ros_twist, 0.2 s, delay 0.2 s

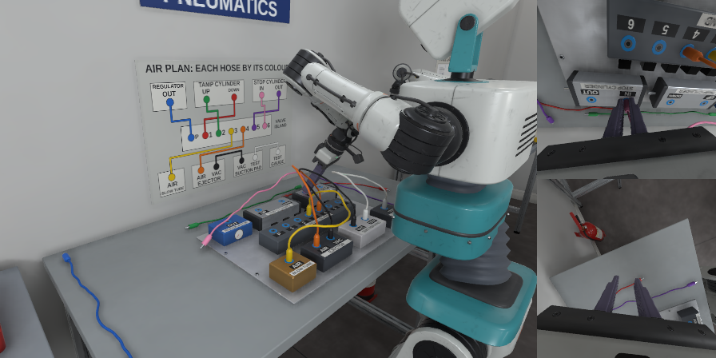R 401 -438 171, 0 0 -100, -85 53 0, 36. L 495 -43 59, 47 12 -88, -24 97 0, 12. Base. Camera -167 799 462, 67 -66 -33, -70 -71 1

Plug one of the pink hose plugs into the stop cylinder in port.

right_twist: {linear: {x: 0.000, y: 0.000, z: 0.000}, angular: {x: 0.00, y: 0.00, z: 0.00}}
right_gripper: {position: 0.036}
left_twist: {linear: {x: 0.000, y: 0.000, z: 0.000}, angular: {x: 0.00, y: 0.00, z: 0.00}}
left_gripper: {position: 0.027}
cmd_vel: {linear: {x: 0.000, y: 0.000}, angular: {z: 0.00}}
